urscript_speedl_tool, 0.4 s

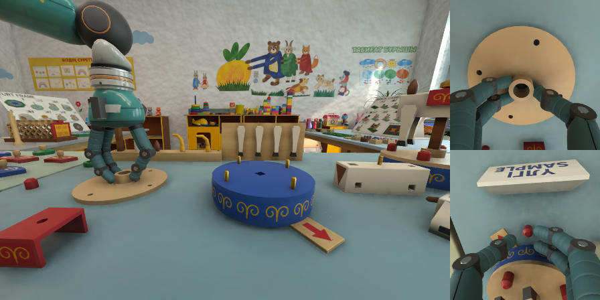R 423 85 211, 9 99 5, -100 9 3, 22, tips 0 -20 146, 12 19 147, -12 19 147. L -185 105 283, 0 100 0, 99 0 -11, 22, tips 0 17 144, 12 -24 145, -12 -20 145. Base. Head 6 12. Camera 128, 0 21 98, 100 0 0

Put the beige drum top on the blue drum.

speedl(in_tool([0.000, 0.000, 0.000, 0.00, 0.00, 0.00]), a=5) # right
rq_move(210) # right
set_thumb([0.000, 0.000, 0.000]) # right
set_index([0.000, 0.000, 0.000]) # right
set_middle([0.000, 0.000, 0.000]) # right
speedl(in_tool([0.002, 0.005, -0.056, 0.00, 0.00, 0.00]), a=5) # left
rq_move(243) # left
set_thumb([0.000, -0.002, 0.002]) # left
set_index([0.000, 0.002, -0.001]) # left
set_middle([0.000, 0.002, 0.001]) # left
set_base([0.000, 0.000, 0.000])
set_head([0.00, 0.00])
